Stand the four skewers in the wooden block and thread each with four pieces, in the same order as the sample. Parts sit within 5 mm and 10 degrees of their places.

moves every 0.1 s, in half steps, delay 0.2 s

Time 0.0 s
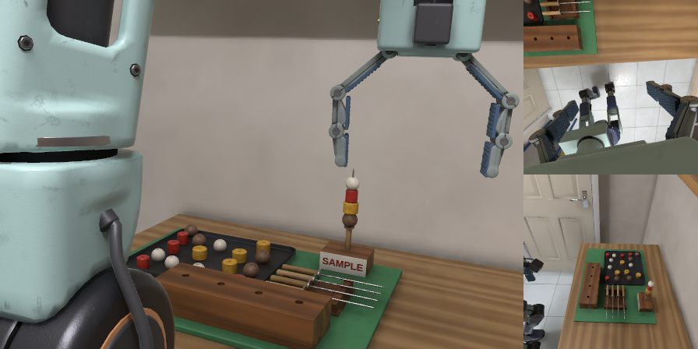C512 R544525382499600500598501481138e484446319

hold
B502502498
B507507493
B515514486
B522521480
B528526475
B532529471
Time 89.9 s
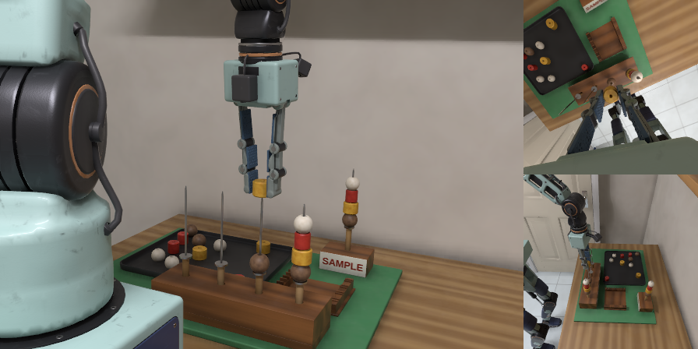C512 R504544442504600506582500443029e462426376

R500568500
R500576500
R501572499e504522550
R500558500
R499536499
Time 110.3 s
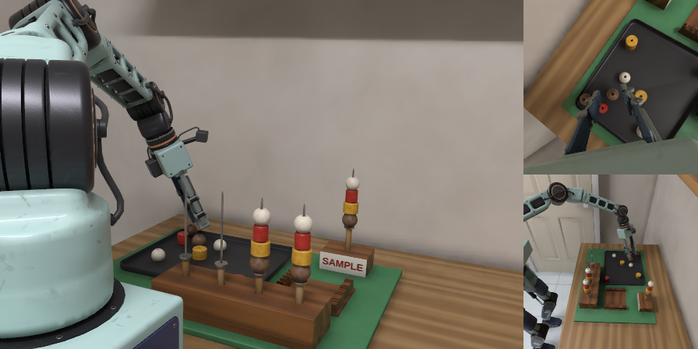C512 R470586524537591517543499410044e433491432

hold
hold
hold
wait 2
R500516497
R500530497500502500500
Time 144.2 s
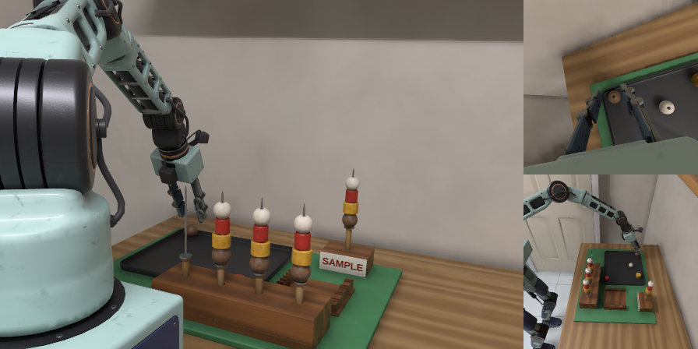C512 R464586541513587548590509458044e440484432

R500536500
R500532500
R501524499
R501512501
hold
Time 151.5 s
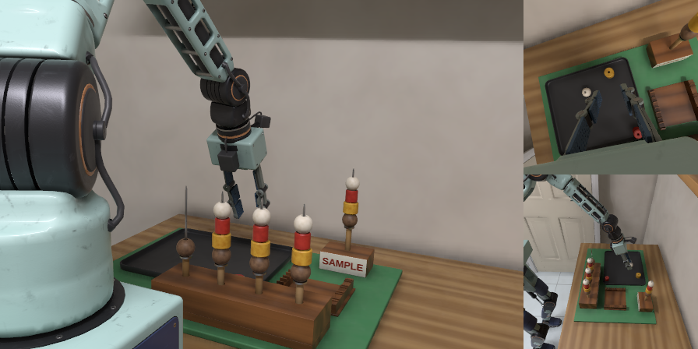C512 R501577508517592536591500458044e457462423

R514530531
R507522518
R501514510
R500510506501500499500
hold
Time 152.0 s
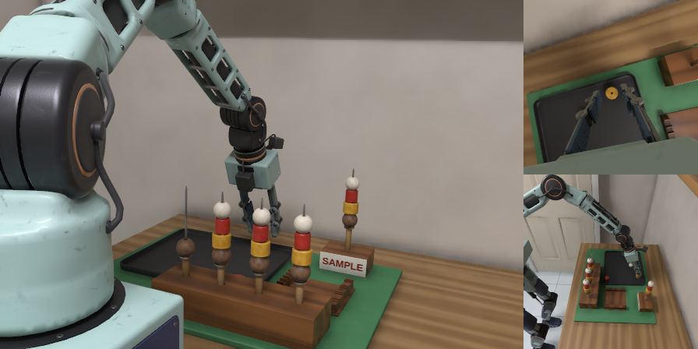C512 R507587518516591537591501458044e461473429

R500502500
hold
hold
hold
R500516500
R500530500
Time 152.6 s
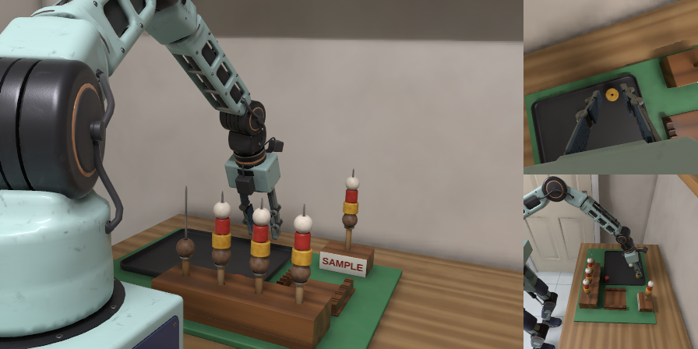C512 R507588519517591537591500458044e461473429

R500536500
R500532500
R499522499
R500510500
R500504500
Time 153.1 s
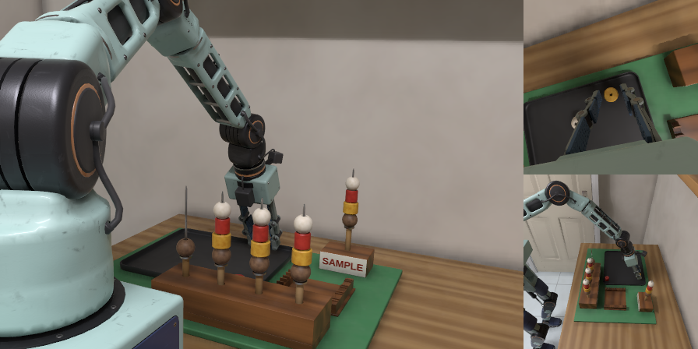C512 R507595518517591537591500458044e462478431

hold
hold
R499500499500500500483
hold
R500500500
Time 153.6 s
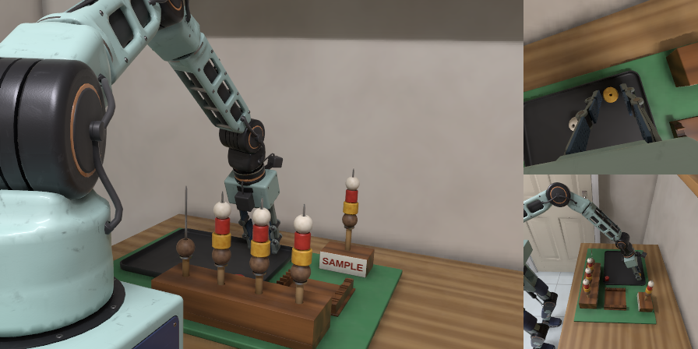C512 R507596519517591537591500458044e462478431

hold
hold
hold
R500474500500500500497
R499444496
R489414477500504500500
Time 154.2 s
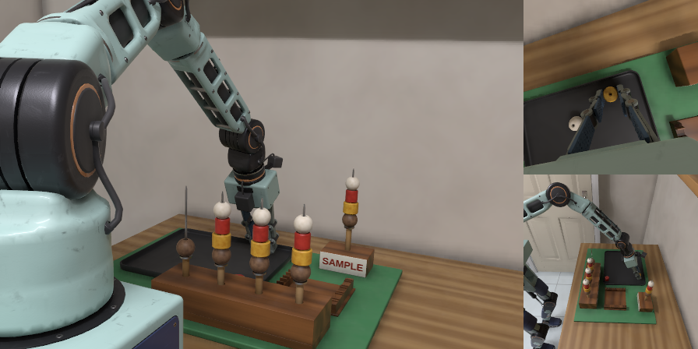C512 R506596518517591537591500458030e462477431

R475398452500506500500
R461398429500510500500
R453412412497514500500
R446422402497516500500
R445428395499514499500
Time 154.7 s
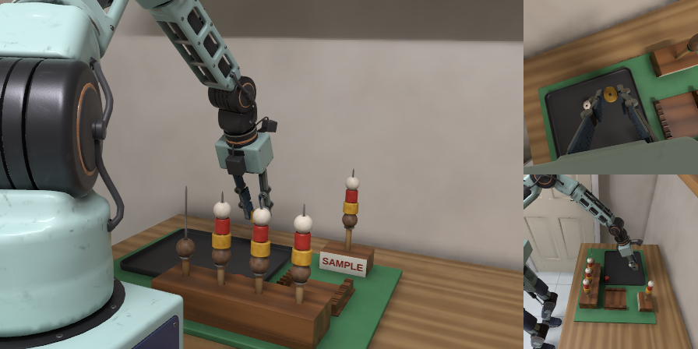C512 R500571506519591537588501453029e451453416

R443432390497514500500e429432402
R442434392497516500500
R440436393497516500500
R443440393497514500500e476446381
R453452406497512500500e501454393
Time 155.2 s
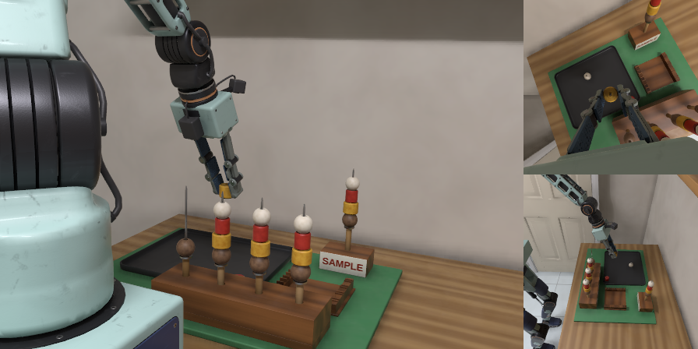C512 R484552478524591534581501442029e434434387

R464464426497508500500
R474478450
R482488467
R489498480
R494502489
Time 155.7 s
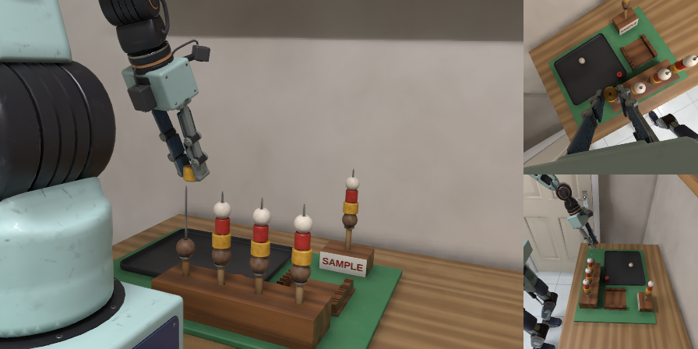C512 R473541457526591532577500437029e435426366

hold
hold
hold
hold
hold
R499504499
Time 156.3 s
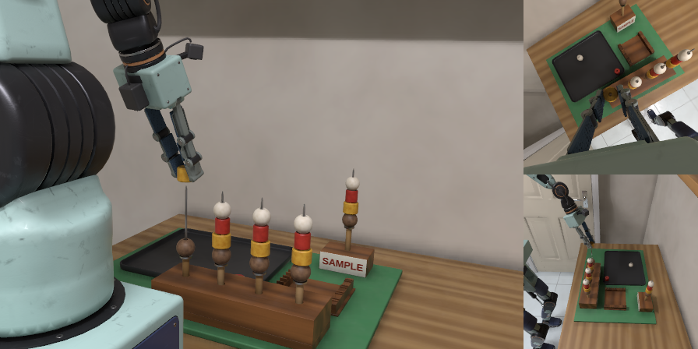C512 R472541455526591531577500436029e435426365

R499510499
R499514499
R500518500
R500534500
R500552500
R500566500
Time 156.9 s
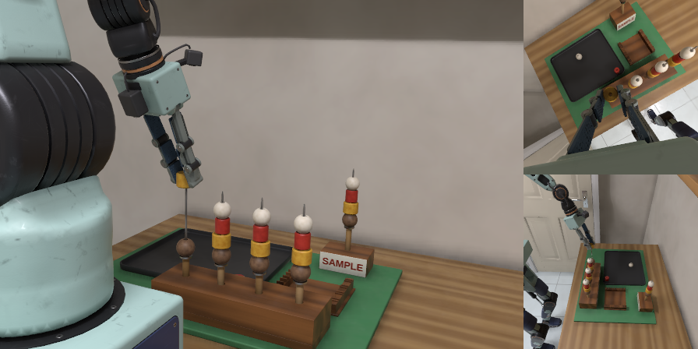C512 R472545455526591532577500436029e433427368

R500574500
R500570500
R499560499
R499536499
R500514500500500500513
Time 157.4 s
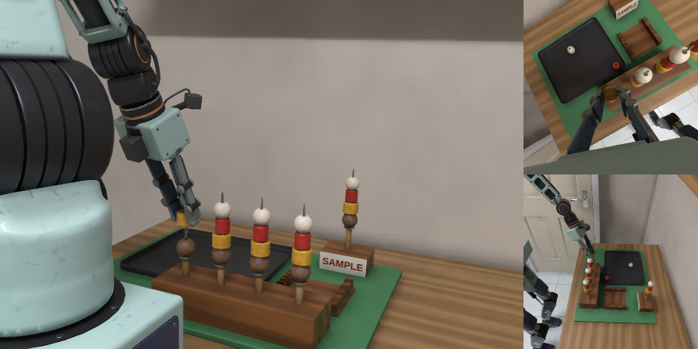C512 R472564455527591531577499436029e430433383

hold
hold
hold
hold
hold
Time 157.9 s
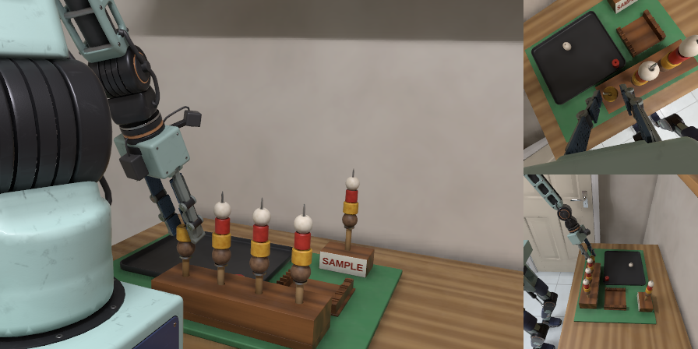C512 R472567455527591531577499436043e430434384

R500476500499498501500
R503446503496496504500
R511418509486490508500
R528406517473484512500
R549432530469482514500
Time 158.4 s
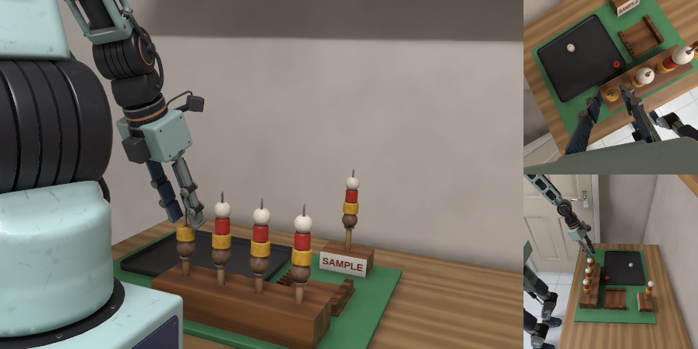C512 R473556456523593528579499439043e436429378

R563480542469482514500e527530582
R569536550466478517500e521564633
R569578550463474519494e539594657
R558608542460472522500
R541620530462474521500
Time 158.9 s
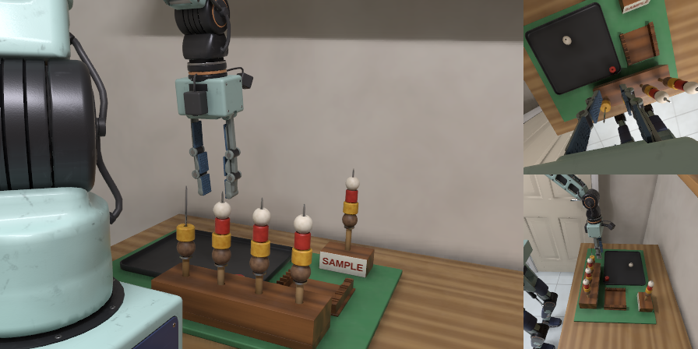C512 R491558468502600495592496460039e447441403

R522610517470480515500
R511588509482486510500
R503560503491492506500
R501538501
R500522503
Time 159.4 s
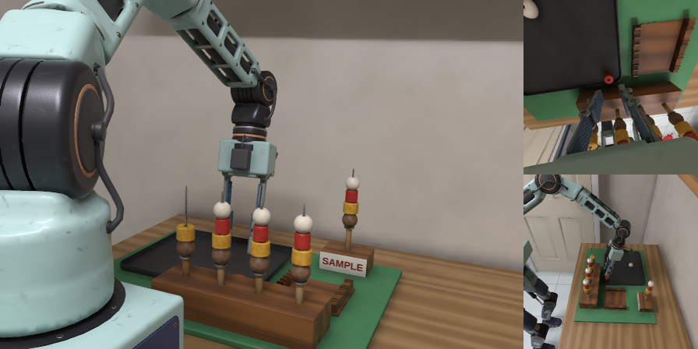C512 R495582472492596473597501474037e461468426

R500514500
R500506500
hold
hold
hold
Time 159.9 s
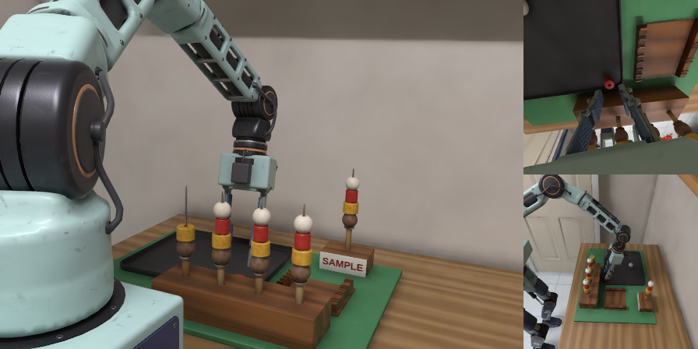C512 R495585472493596474597500474037e461470427

hold
R500516503
R500530503
R500538500
R500532500
R500522500
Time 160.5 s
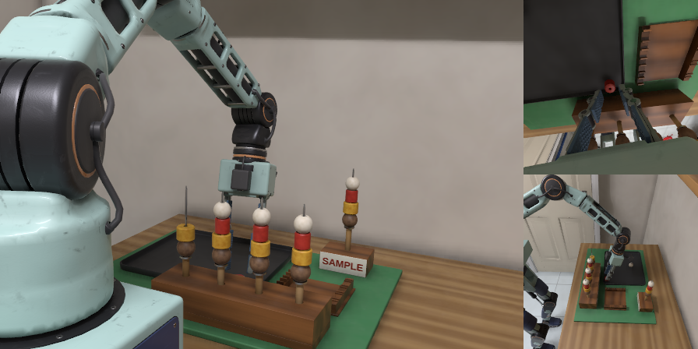C512 R495590472493596474597500474037e461473429

R500512500e497510506
Re493506504
hold
hold
R500500500500500500485
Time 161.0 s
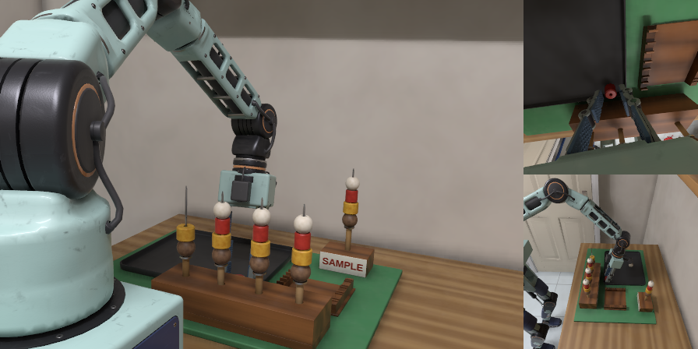C512 R495593472493596474597500474037e461475430

R500500500
hold
hold
R500500500500500500496
hold
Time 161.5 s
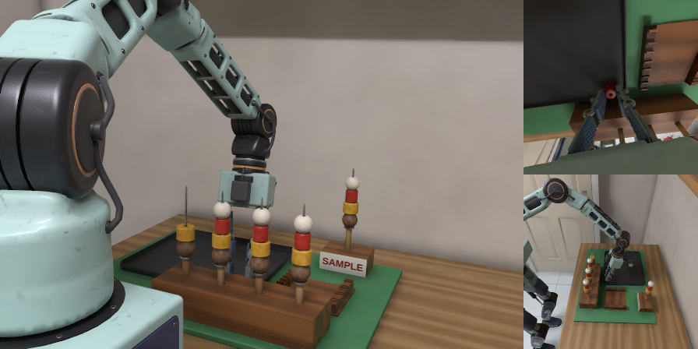C512 R495593472493596474597500474024e461475430

hold
R500476500
R500444500
R497406497
R492378491
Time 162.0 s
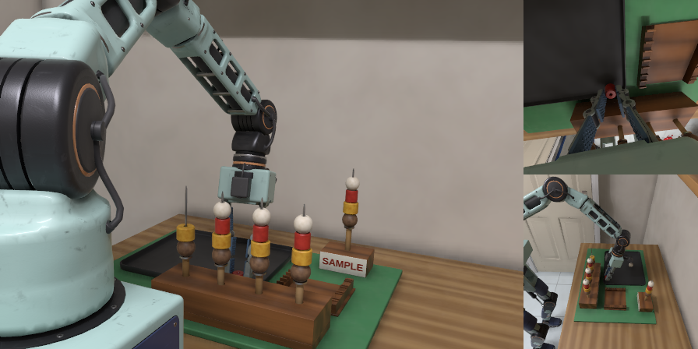C512 R495587472493596474597500474023e460472428

R480366486
R466370477
R448378467e464428440
R434392455e460430433
R434416455e465442436
